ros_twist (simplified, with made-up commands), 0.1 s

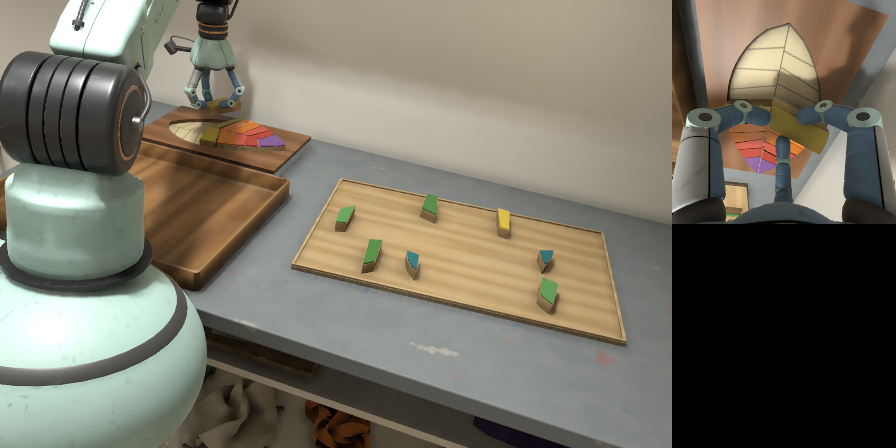R 620 211 81, -3 0 -100, 96 -27 -3, 33, tips 0 -25 132, 22 11 133, -22 11 133. Base. Camera -535 -459 600, 82 26 -51, 35 -93 10

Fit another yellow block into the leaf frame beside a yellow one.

twist: {linear: {x: -0.002, y: 0.015, z: -0.033}, angular: {x: 0.00, y: 0.00, z: 0.00}}
gripper: {position: 0.019}
thumb: {thumb_x: 0.000, thumb_y: 0.000, thumb_z: 0.000}
index: {index_x: 0.000, index_y: 0.000, index_z: 0.000}
middle: {middle_x: 0.000, middle_y: 0.000, middle_z: 0.000}
cmd_vel: {linear: {x: 0.000, y: 0.000}, angular: {z: 0.00}}
